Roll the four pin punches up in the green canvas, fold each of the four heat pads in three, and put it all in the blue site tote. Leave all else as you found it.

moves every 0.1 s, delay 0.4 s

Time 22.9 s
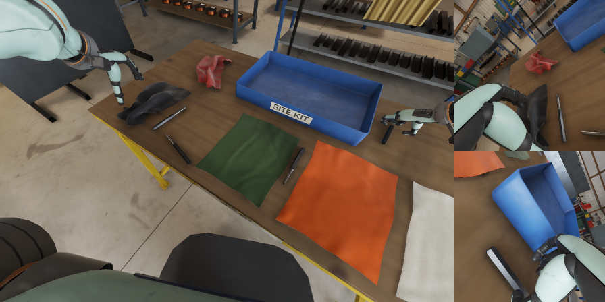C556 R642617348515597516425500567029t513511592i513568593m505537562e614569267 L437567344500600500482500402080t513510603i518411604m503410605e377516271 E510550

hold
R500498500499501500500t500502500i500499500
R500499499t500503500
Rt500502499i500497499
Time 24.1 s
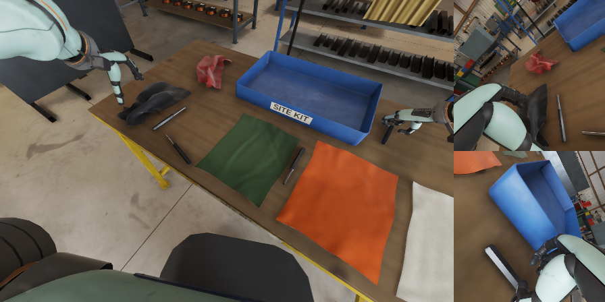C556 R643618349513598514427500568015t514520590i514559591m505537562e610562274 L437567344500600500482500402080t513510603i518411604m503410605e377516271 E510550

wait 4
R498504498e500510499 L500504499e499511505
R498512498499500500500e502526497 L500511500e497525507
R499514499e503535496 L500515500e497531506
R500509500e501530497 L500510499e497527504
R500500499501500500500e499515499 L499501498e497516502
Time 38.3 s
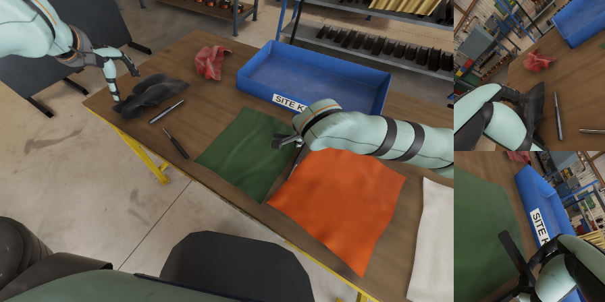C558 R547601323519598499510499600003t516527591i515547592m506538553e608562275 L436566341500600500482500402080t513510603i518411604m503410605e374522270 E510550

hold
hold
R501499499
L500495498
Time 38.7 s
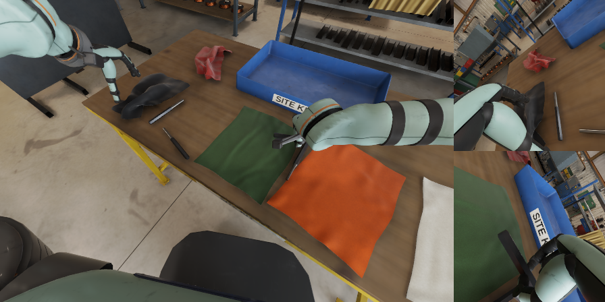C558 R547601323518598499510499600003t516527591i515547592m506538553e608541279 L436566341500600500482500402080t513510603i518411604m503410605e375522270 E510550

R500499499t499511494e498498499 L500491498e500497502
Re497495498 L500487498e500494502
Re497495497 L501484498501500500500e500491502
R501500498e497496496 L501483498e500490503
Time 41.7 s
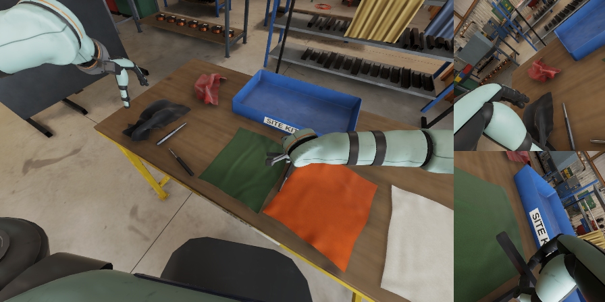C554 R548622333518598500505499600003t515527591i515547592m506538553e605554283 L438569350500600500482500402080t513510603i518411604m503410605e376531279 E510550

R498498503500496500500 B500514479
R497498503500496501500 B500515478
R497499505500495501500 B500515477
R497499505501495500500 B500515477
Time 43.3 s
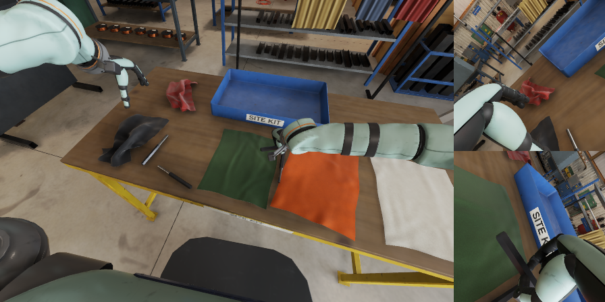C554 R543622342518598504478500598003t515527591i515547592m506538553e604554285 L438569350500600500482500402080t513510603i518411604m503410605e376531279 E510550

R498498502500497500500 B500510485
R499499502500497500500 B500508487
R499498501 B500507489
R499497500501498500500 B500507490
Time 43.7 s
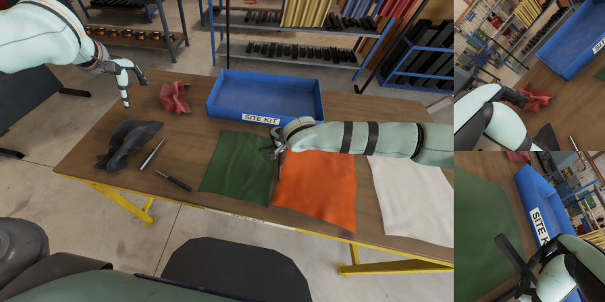C554 R542622344517598506472499596003t514527591i515547592m506538553e603554285 L438569350500600500482500402080t513510603i518411604m503410605e376531279 E510550

R499498500 B500506492
R499498500500499500500 B500504494
B500503496
B500501497
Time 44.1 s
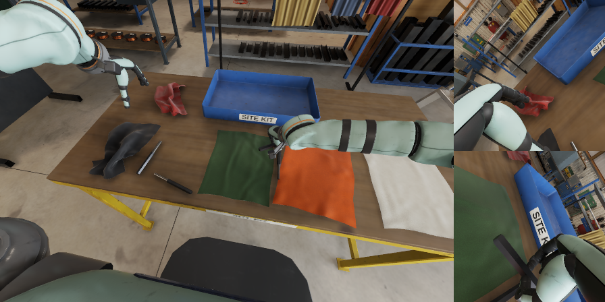C554 R541622345517598506469500595003t513527591i515547592m506538553e603554285 L438569350500600500482500402080t513510603i518411604m503410605e376531279 E510550

hold
hold
hold
hold
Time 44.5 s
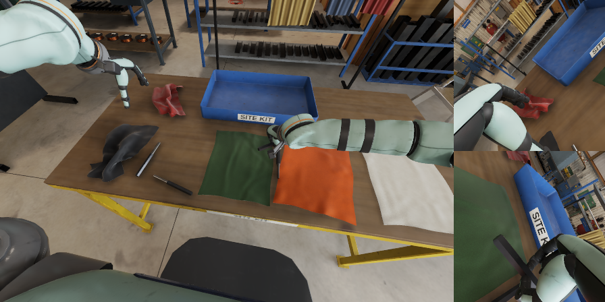C554 R540622346517598507467499594003t513527591i515547592m506538553e602554286 L438569350500600500482500402080t513510603i518411604m503410605e376531279 E510550

hold
E495503
E479511
E463519
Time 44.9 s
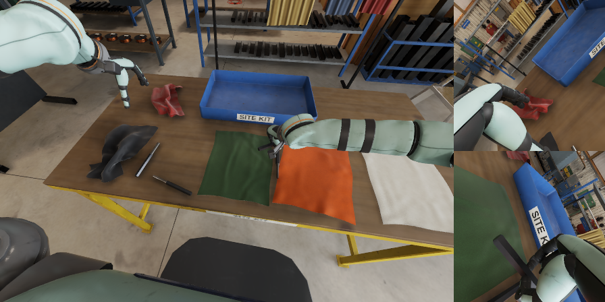C554 R540622346517598507467499594003t513527591i515547592m506538553e602554286 L438569350500600500482500402080t513510603i518411604m503410605e376531279 E510550

E459520
E471514
hold
hold
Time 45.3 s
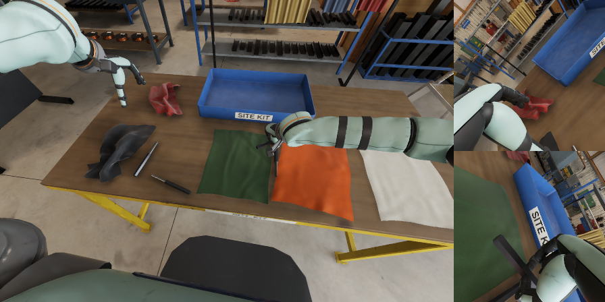C555 R537621347517598507465499594003t513527591i515547592m506538553e601553289 L435568348500600500485500401080t513510603i518411604m503410605e375530276 E508551

hold
hold
hold
hold
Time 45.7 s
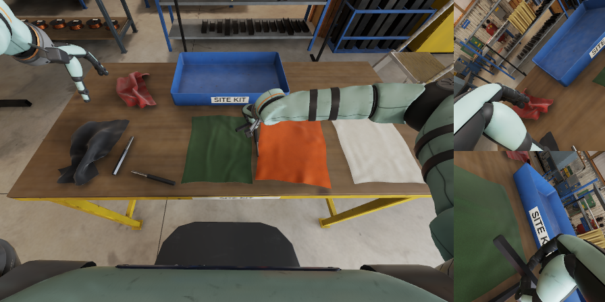C559 R520620353516598509452499588003t513527591i515547592m506538553e591552304 L419567339500600500499500400080t513510603i518411604m503410605e369529259 E500555

hold
Li499500500m500508500
Li497500500m500529494
Li496500500m501547476
Li496500500m502543464
Rt502511495 Lm502525466
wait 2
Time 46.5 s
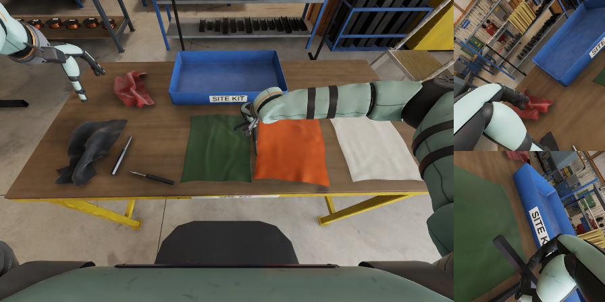C559 R520620353516598510451499587003t513527591i515547592m506538553e591552304 L418567339500600500499500400080t513510603i517411604m503420605e369529259 E500555

Lm500501495
R500498498500501500500 L502500497t500497501i500504501
R497498497500505500500 L505505493500502500500t500492501i500509498
R493498495501509499500 L507511487500504500500t500489497i500512493
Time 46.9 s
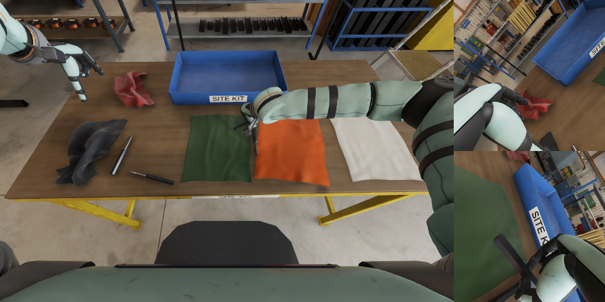C559 R520620353516598510451499587003t513527591i515547592m506538553e591552304 L418567339500600500499500400060t513511603i513412604m505463567e369529259 E500555

R489498493501512499500 L510516482500506500500t500489493i500510490
R487499491500514499500 L512520480500507500500t500489487i500509487
R487500490500514499500 L512522480500507500500t500490488i500509492
R487500490501513499500 L511523480500506500500t500488492i500510495
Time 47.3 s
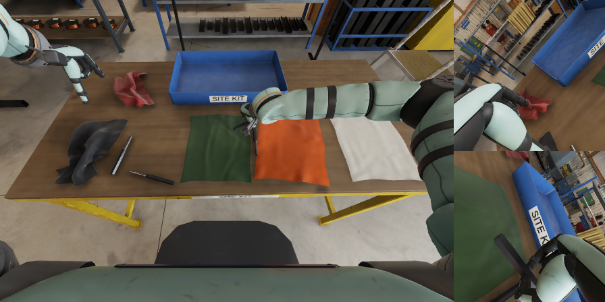C559 R519620352516598509454499589003t514527591i515547592m506538553e590552305 L419568338500600500498500400055t513508604i513417606m505463563e369529258 E500555

R487500489501513499500 L512523481500506500500t501489497i501509499
R486501488500512499500 L512524482500506500500t501491499i501505500
R486501488500511499500 L512524482500505500500t500497500i500504500
R487501487501510499500 L511524482500504500500t500499500
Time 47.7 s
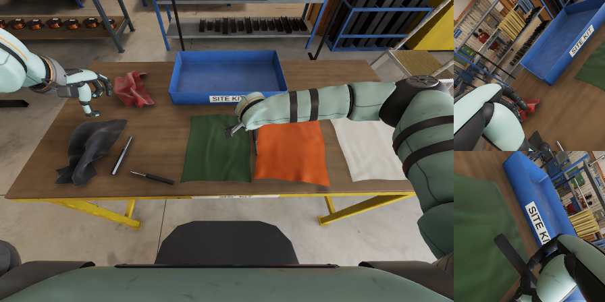C559 R514620349519598506473500596003t514527591i515547592m506538553e582555308 L423578330500600500488500401032t513493594i513432593m505464563e368529254 E500555

R486501486501508499500 L511525483500504500500i500501500
R486502486500507499500 L511525484500504500500t500499500
R487503487500506500500 L510524485500503500500t500500499i500502499
R488503487500505500500e490502500 L511523486500503500500t500498500i500501500e497533501
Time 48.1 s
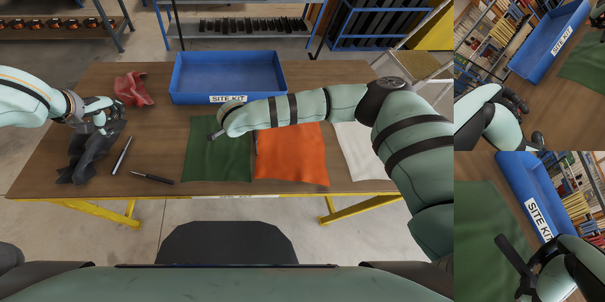C559 R507621344521598502492499600003t514527591i515547592m506538553e572557310 L428589322500600500480500402018t514482591i514440592m505464563e367531252 E500555

R487503486500504500500e480501500 L511524487500503500500i500499500e497561492
R486503485500504499500 L509526487i500499500e501579482
R486503484 L507527486e508575478
R485505483500501500500 L508527486e511555482
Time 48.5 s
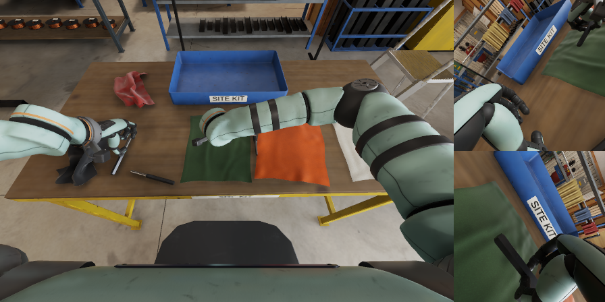C559 R501623339522598501503499600003t514527591i515547592m506538553e563559311 L432601315500600500475500403017t514482591i514441591m505464563e367537253 E500555

R484510481 L510527487e510537487
R485515480 L510527488
R490516485 L507525492
R495514492 L504521496
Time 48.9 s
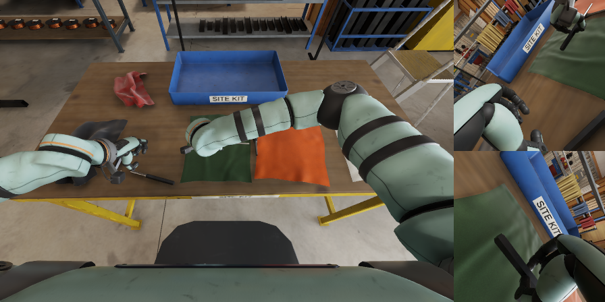C559 R495626333523597499508499600003t514527591i515547592m506538553e554559311 L436613310500600500472500404015t514480591i514441591m505464563e367566247 E500555

R499512496 L502516498
R501509498 L502511498
hold
L501500499
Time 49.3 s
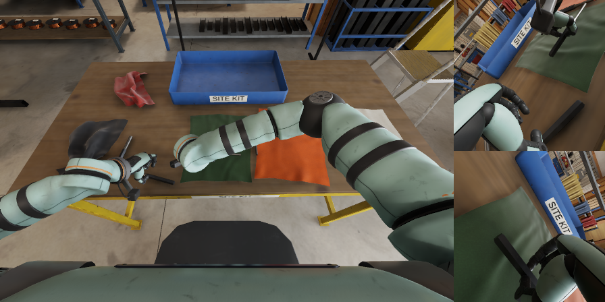C559 R488632325523597499509499600003t514527591i515547592m506538553e546564309 L439625306500600500472500404015t514480591i514441591m505464563e371580241 E500555

hold
hold
hold
hold
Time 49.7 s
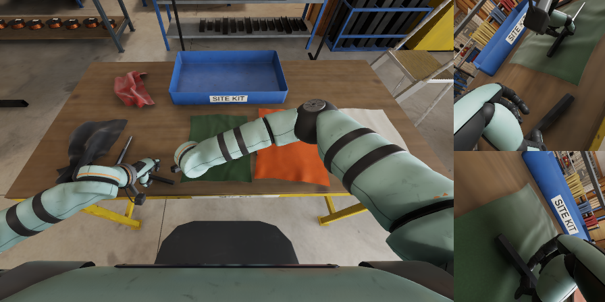C559 R488637325523597499509499600003t514527591i515547592m506538553e545567308 L440631305500600500472500404015t514480591i514441591m505464563e373583239 E500555

hold
R502499499 L502497499
L502496499
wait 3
Rt501506498i501493496 L500501499
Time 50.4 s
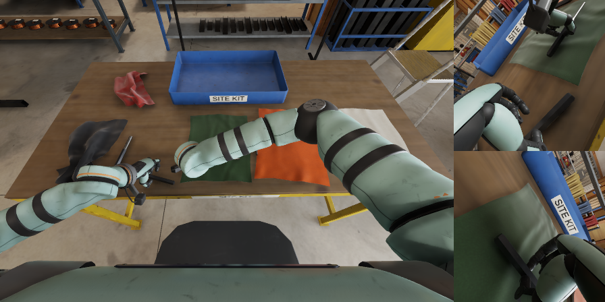C559 R488637325523597499509499600003t514527591i515547592m506538553e546567308 L440631305500600500472500404015t514480591i514441591m505464563e373583240 E500555

Rt500501500i500499500 L500503499
Rt500499500i500501500 L500505500
R501499499t500499500i500502500 L500506500
Rt500498499i500502499 L500507500
Rt500497500i500502499 L499507500
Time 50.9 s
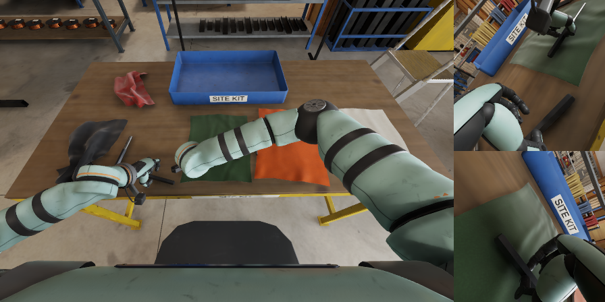C559 R488637325523597499509499600003t514527591i515547592m506538553e546567308 L440631305500600500472500404015t514480591i514441591m505464563e373583239 E500555

R501499499t500494499i499508499m500499503 L499506500
Rt500497500i499507500m500500505 L500504500
Rt501500500m500500505 L501503500
Ri500501500m500500505 L501502499500500500500
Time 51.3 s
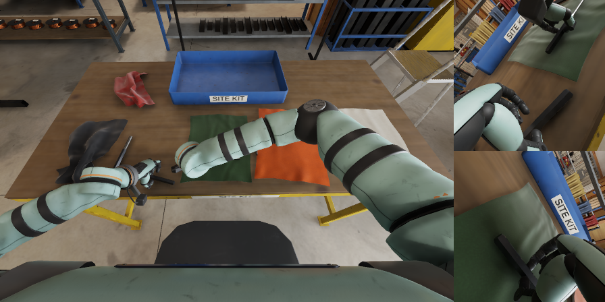C559 R488637325523597499509499600006t514525591i515550592m506538553e546567308 L440634306500600500472500404015t514480591i514441591m505464563e374584239 E500555

Rm500500504
Rm500499504
hold
hold
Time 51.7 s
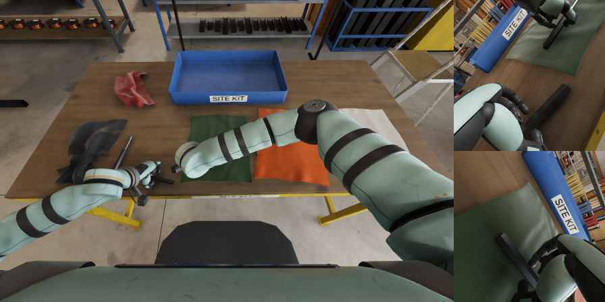C559 R488637325523597499509499600013t514521591i514556592m506537557e546567308 L439637306500600500472500404015t514480591i514441591m505464563e374586238 E500555

R501496499
R501493499
R501489499
R501485499
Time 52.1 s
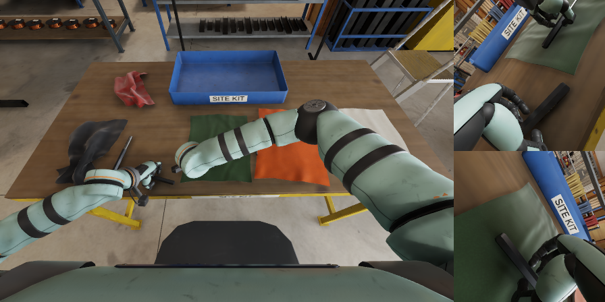C559 R488637325523597499509499600011t514522591i515556592m506536562e546567308 L439637306500600500472500404015t514480591i514441591m505464563e374586238 E500555

R501480500
R501478499
R501485499
hold
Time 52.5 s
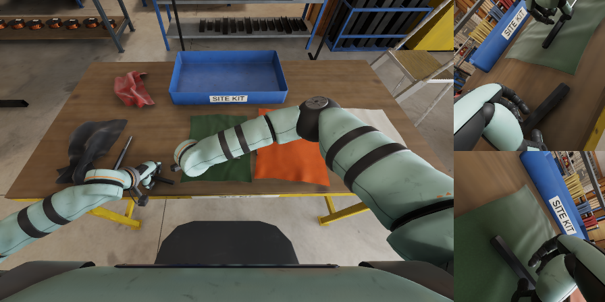C559 R488634325523597499509499600011t514522591i515556592m506536562e546566308 L439637306500600500472500404015t514480591i514441591m505464563e374586238 E500555

R501498499
hold
Rt500499500i500501500
R505497502500497502500
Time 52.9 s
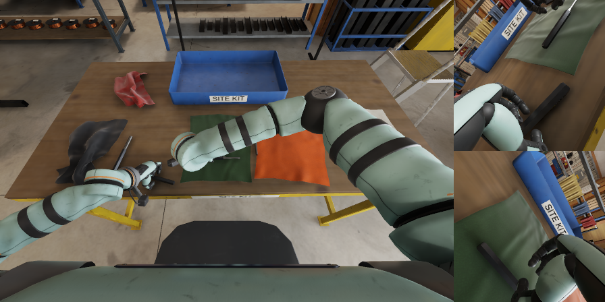C559 R488627325523597499509499600011t514522591i515556592m506536562e547561310 L439637306500600500472500404015t514480591i514441591m505464563e374586238 E500555

R509494504500493503500
R514491506499490504500
R517490508499488504500
R517490508500487504500
R516490508500487504500
R516492508499487504500
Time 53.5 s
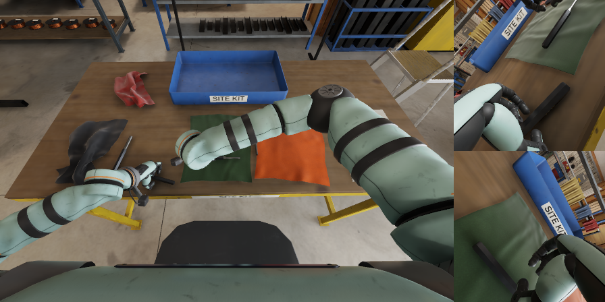C559 R490626326521598500504499600012t514522591i515557592m506536562e551561310 L439637306500600500472500404015t514480591i514441591m505464563e375586238 E500555

R515494508499486504500
R515495508499486503500
R515497508499486502500
R514498508500486502500
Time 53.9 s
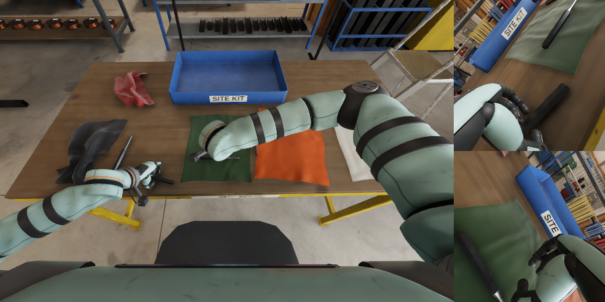C559 R496622330514599503484500599013t514522591i515557592m506536562e566559311 L439637306500600500472500404015t514480591i514441591m505464563e374586238 E500555

R514499508500485502500
R515500508498484501500
R515499509498483501500
R514498509499482502500
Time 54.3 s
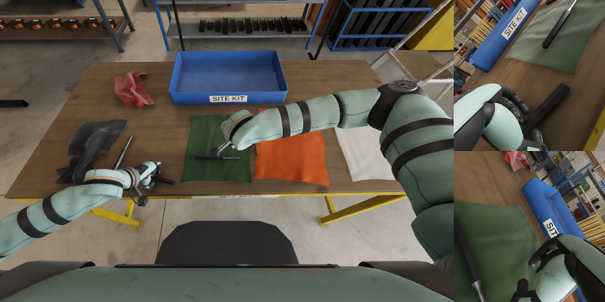C559 R502621334509599504463500593013t514521591i515557592m506536562e579557308 L439637306500600500472500404015t514480591i514441591m505464563e374585238 E500555

R515499509499482501500
R515499509499482501500
R514499509498481501500e507482498
R514499509498481501500
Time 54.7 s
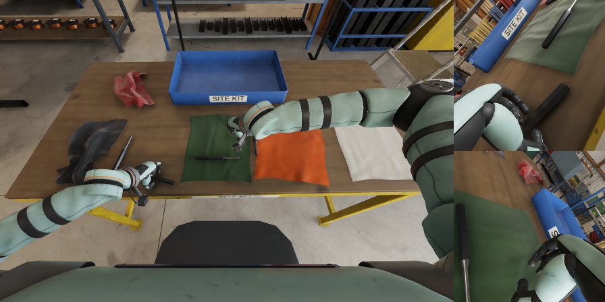C559 R508621338507600504441500581013t514521591i515557592m506536562e589555305 L439637306500600500472500404015t514480591i514441591m505464563e374585238 E500555

R513499509499482501500
R513499508499483501500
R513499509499483500500
R512500508499483500500
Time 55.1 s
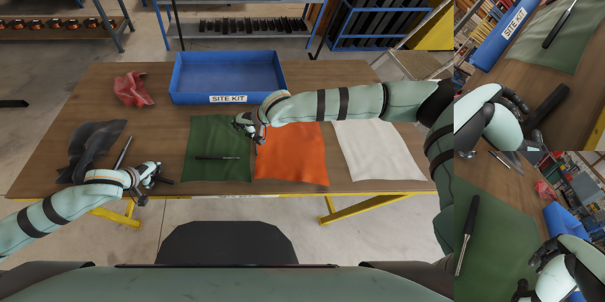C559 R514621342504600504421501561013t514521591i515557592m506536562e595549303 L439637306500600500472500404015t514480591i514441591m505464563e374585238 E500555

R511500506499484501500
R510500506499485501500
R509500506499486501500
R508500505499488501500
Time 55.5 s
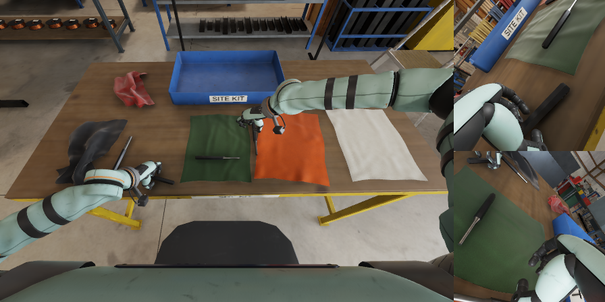C559 R520621347502600503408501538013t514521591i515557592m506536562e596545302 L439637306500600500472500404015t514480591i514441591m505464563e374586238 E500555

R506500504499489500500
R505500503500491500500
R505501502500493500500
R504501501500495500500
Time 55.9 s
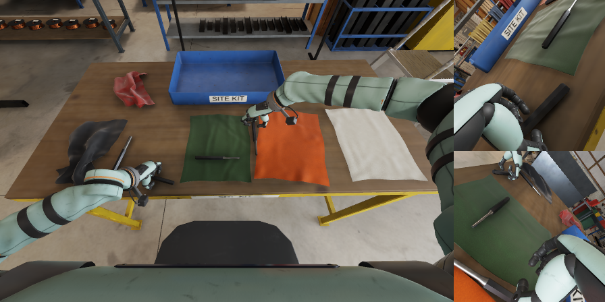C559 R524622350500600501401500516013t514521591i515557592m506536562e597553301 L439637306500600500472500404015t514480591i514441591m505464563e374585238 E500555

R502502501500497500500
R501509500
R501517499
R501518499
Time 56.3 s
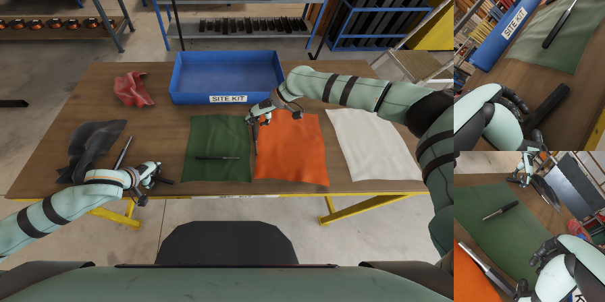C559 R527623352500600500400500502013t514521591i515557592m506536562e595556301 L439637306500600500472500404015t514480591i514441591m505464563e374585238 E500555

R501514499e495507501
R500508499
hold
hold
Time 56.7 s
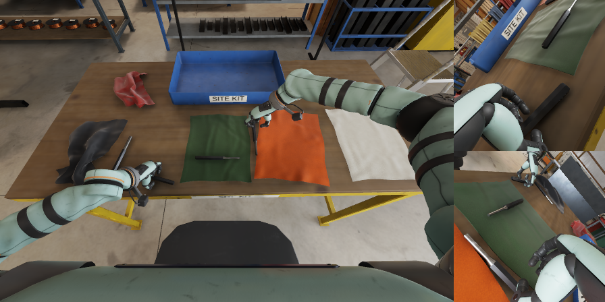C559 R527627352500600500400500499013t514521591i515557592m506536562e593560302 L439637306500600500472500404015t514480591i514441591m505464563e374586238 E500555

hold
hold
L500499500
hold
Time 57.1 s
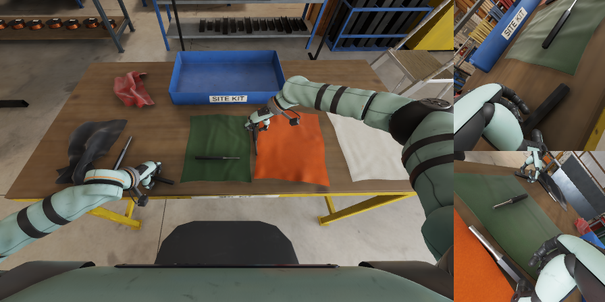C559 R527632352500600500400500499013t514521591i515557592m506536562e592562302 L439637306500600500472500404015t514480591i514441591m505464563e374585238 E500555

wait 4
L501499499
hold
L500499499
hold
hold
hold
Lt501495500i500504501
hold
